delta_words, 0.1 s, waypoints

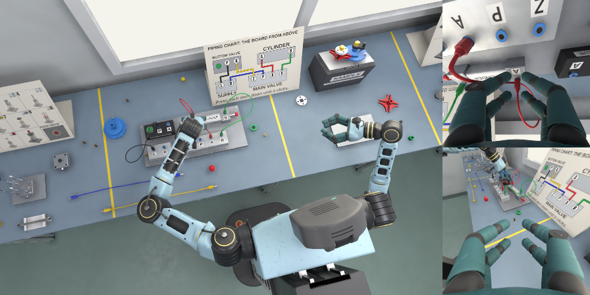R 409 1091 389, -86 46 21, 24 0 97, 18, tips 19 -17 131, 19 17 132, -19 17 131, -19 -17 131. L -108 1208 456, -2 89 45, -100 0 -5, 15, tips 19 16 131, 19 -15 131, -19 -15 131, -19 16 131. Base. Camera 1302, 0 96 28, 100 0 0

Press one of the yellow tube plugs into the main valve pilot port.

R near 1 tipright 1 open 1t500500500i500500500m500500500 L right 8 up 55 near 83 ccw 9 tipright 11 open 2t500501500i500498500m500498500r500501500 B500500500
